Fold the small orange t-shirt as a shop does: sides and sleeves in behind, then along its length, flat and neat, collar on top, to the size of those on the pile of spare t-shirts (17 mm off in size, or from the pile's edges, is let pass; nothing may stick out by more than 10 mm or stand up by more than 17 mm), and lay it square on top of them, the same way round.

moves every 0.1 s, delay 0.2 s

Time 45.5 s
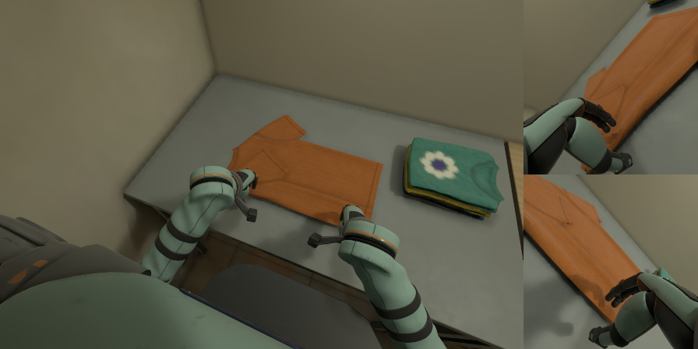C558 R545637297499600499537501593042t512512605i518567606m503567606e571625219 L487636322499600499462499407042t513488604i518434605m503433605e430625256 E522553

R510486515501500499500m500499500e508495519 L510486523t500499500i499500500m500501500e515500528
R513487517t500501500e510495519 L512487526501500499500t500495500i500503500m500502500e513498532
R514489519e508495518 L512489528t501500500i500501500m500501500e511496532
R514492519t500501500i500499500m500499500e508494516 L511492528t500501500i500501500
R513495518501500500500e510493514 L511495527t500501500
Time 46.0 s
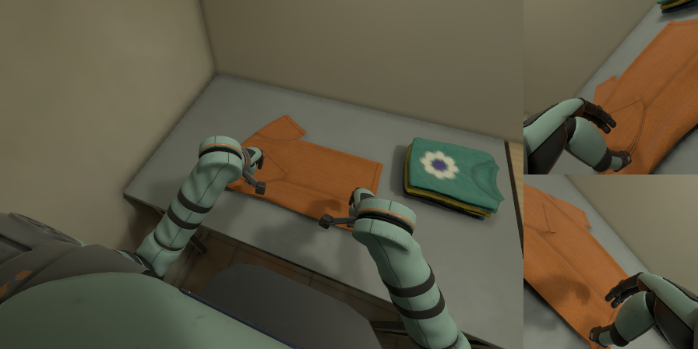C558 R550631306500600499537500593041t512513605i518566606m503566606e575622228 L492629335500600500462499407036t513484604i518436605m503435605e436624272 E522553

R513497517t500505499i500496499m500498499e511493512 L510497525
R513498517t500502500i500498500m500499500e511493512 L510498524
R513499518i500499500e511493513 L510499525m500501500
R513500518e511492513 L510499526
R513500518m500499500 L511499526t500495500i500503500m500502500
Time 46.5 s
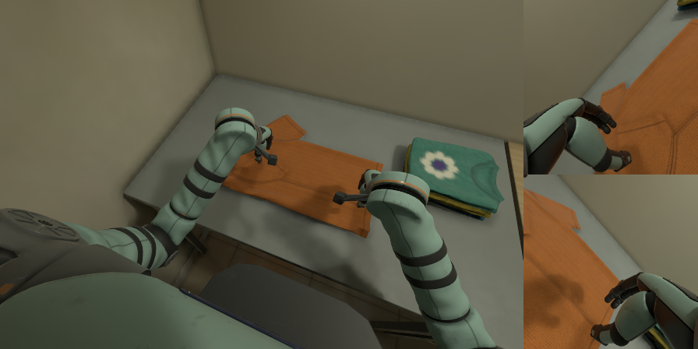C558 R558630316500600500537500593036t513515605i518563605m503564605e580619236 L498629350500600499462499407037t513486604i517436605m503435605e442621285 E522553

R514500518t500501500i500499500 L511500526t500499500i500501500
R514500518 L510501526t500495500i500503500m500502500
R513500519 L510500526t499500500i501500500m500501500
R513501518m500499500 L510500525t500501500
R513501517t500501500 L510501525t500501500
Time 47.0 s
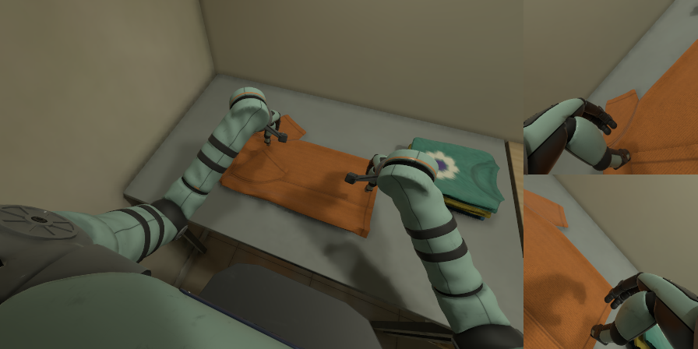C558 R565631327500600500537500593035t513516605i518563605m503564605e585614242 L504630365500600499462499407031t513482604i518438605m503438605e447615296 E522553

R512501517i500499500m500499500 L510502525
R512502517 L510502524i499500500
R511502516t500501500m500499500 L509502523i499501500m500501500
R511503515e507490511 L509503522
R510506514e506490510 L509506521i500501500
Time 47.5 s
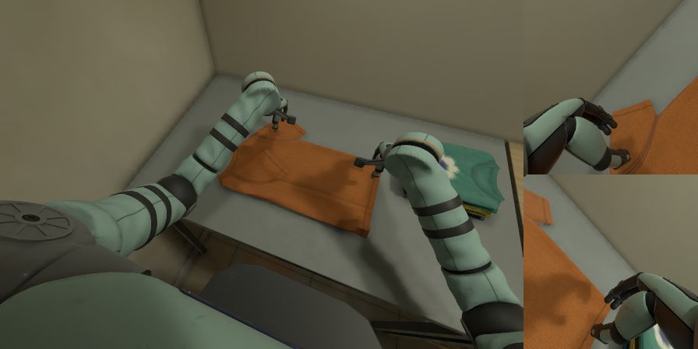C558 R572633337500600500537500593033t513516605i518562605m503562605e588609248 L509631379500600499462499407033t513483604i518438605m503438605e452608306 E522553

R510508514 L508509520
R509510513 L508513519
R508512511 L507515517
R506512509 L506514514
R504510506 L504512511
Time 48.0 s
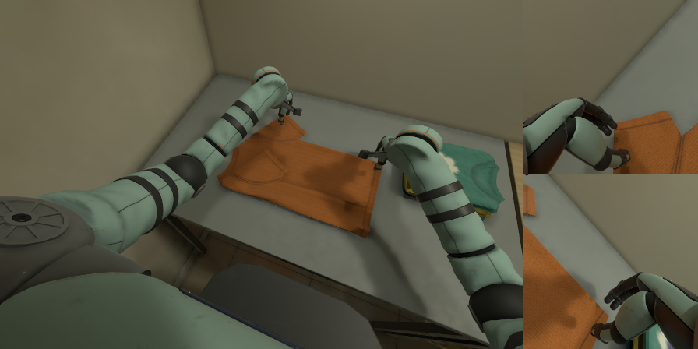C558 R577639345500600500537500593032t513517605i518562605m503562605e590606252 L514638390500600499462499407032t513483604i518439605m503439605e458601313 E522553

R503507504 L502508506
R502503502 L501504503501500500500
R501500500 L500502501
R500499499
L500498499
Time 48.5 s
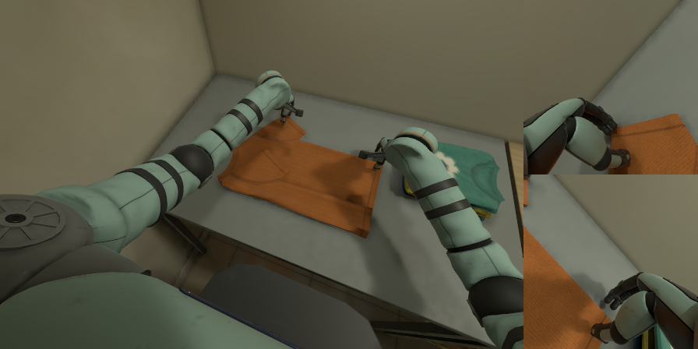C558 R579643348500600500537500593032t513517605i518562605m503562605e589605254 L516643394500600500462500407032t513483604i518439605m503439605e460598315 E522553

hold
R500499499
R500502499 L500501499
R500504499 L499503499
R499504499 L499502498
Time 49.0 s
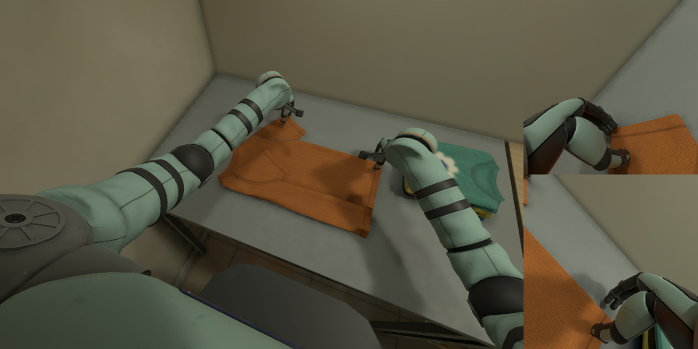C558 R579643348500600500537500593032t513517605i518562605m503562605e589605253 L516643395500600500463500407032t513483604i518439605m503439605e461598315 E522553

R499503499 L500502498
R500501499 L500504499
R500501499 L500505499
L499504499
hold
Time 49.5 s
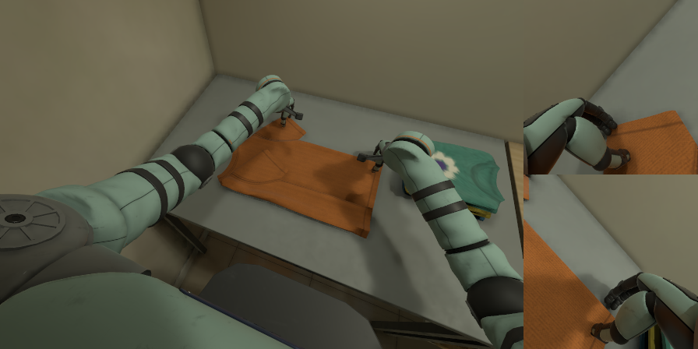C558 R579646348500600500537500593032t513517605i518562605m503562605e589605254 L516646395500600500463500407031t513483604i518439605m503439605e461598315 E522553

R500500500
hold
R500500500 L499502499t500499500m500499500
R500501500
hold
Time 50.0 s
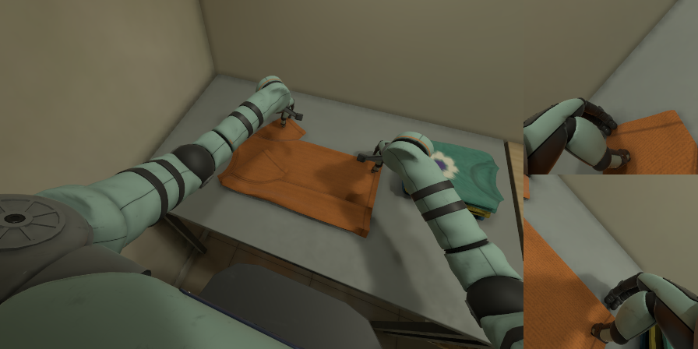C558 R579646348500600500537500593032t513517605i518562605m503562605e589605254 L516646395500600501463501407032t513483604i518439605m503439605e461597315 E522553

hold
L499503499i500499501
Rt500501499 Lm501499501
hold
hold
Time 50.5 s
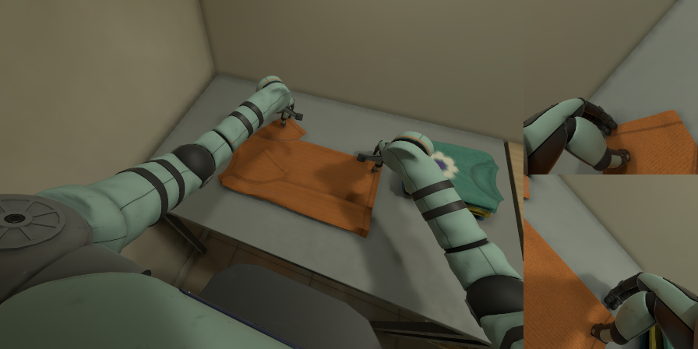C558 R579646348500600500537500593032t513517605i518562605m503562605e589605255 L516646395500600501463501407032t513483604i518439605m503438605e462597316 E522553

Rt500501500
hold
Ri500498500m500498500 Lt500497500i500501500m499502500
Rt500503500i500497500 Lt501493499i500506499m499503499
Rt501514497i500490498m500495498 L499503499t501485497i500511498m500505499
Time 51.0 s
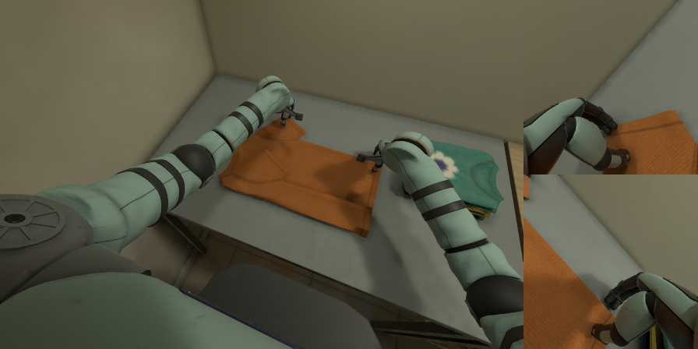C558 R579646348500600500537500593032t513517604i518561605m503561605e589605254 L516646395500600501463501407031t513483604i518439606m504439605e461598315 E522553

R500501499t500501500i500499500m500499500 L499502498t502482495i500514496m500506498
Rt501510498i500493498m500496499 L499502498t501483495i500512496m500506498
Rt500497502i500502501m500499501 Li500508498m500505499
Rt500503500i500497500m500498500 Lt500499501i500501501m500502501
Rt501513497i499491498m500496499 L499501499t499503501i500500501
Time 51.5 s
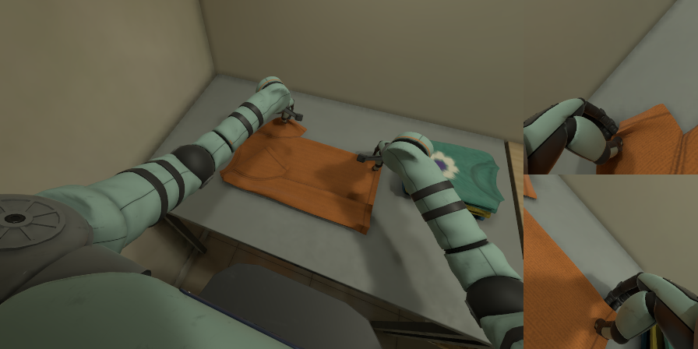C558 R579646348500600500537500593018t513525603i518554604m503557605e589605254 L516647395500600501463500407003t514465601i518452602m503447603e461598315 E522553

R500501499t502517495i499487496m500493498 Lt499504502i500499501
Rt501510498i500492498m500495499 Lm500500501
Rt500501500i500499500 Lt500504502i500498502
R500500500t499497502i500500501m500500501 L499502498t500504502i500497502
Rt499496502i500501501 Lm500499501
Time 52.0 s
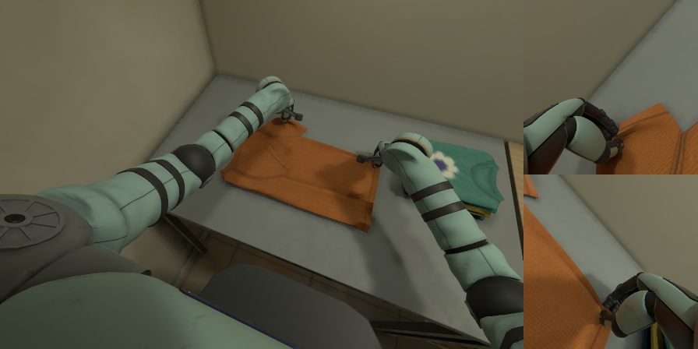C558 R579647348500600500537500593002t514535601i517548603m503551604e589605254 L516646395500600501463501407005t513469602i518453603m504448604e461598315 E522553

Rt499495502
R500501499 L499502499m500500501
Rt499494502i500502501m500501501 Lt500504501i500496501m500499501
Rt499491502i500505501m500503501 Lt499506501i500494501m500498501
Rt499490502i500507501m500504501 Lt499507501i500493501m500496501
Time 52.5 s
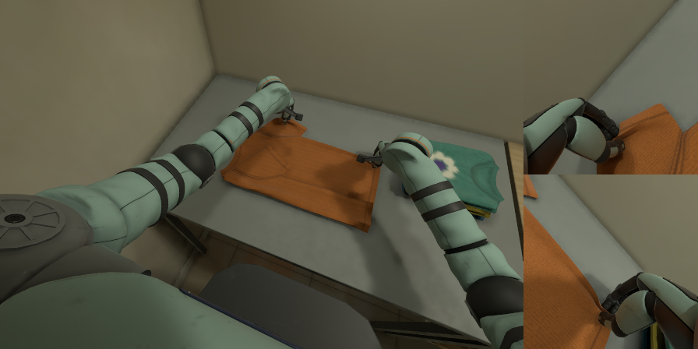C558 R579647348500600501537500593004t513534602i517549604m503552604e589605254 L516646395500600501463501407007t513470604i517452604m504448605e462597315 E522553

Rt499490502 Li500493501
Rt500490502i500505500m500503500 L499502499t500506501i500493501m500496501
R500501499t500493502i500501500m501500500 Lt500503501i500496501m500499501
Rt500493502m500499500
Rt500493502i500498500 Lt500496500i500501500m500501500
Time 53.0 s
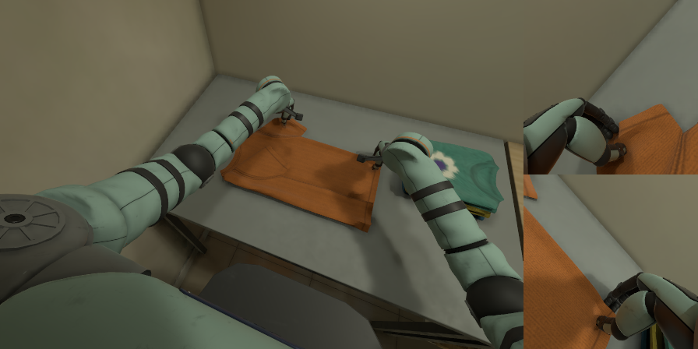C558 R579646348500600500537500593016t513527604i517556605m503556605e589605254 L516646395500600501463501407017t513475604i517446605m504445605e462597315 E522553

L499502498t501490498i500506499m500503499
R500501499t500498501i500498500m500498500 Lt502483495i500510497m500505498
Rt500502500m500499500 Lt503476490i500515495m500509497
Rt501514495i500492497m500495498 Lt502482492
Rt500502500i500499500m500499500 Lt501488495i499508497m500504499
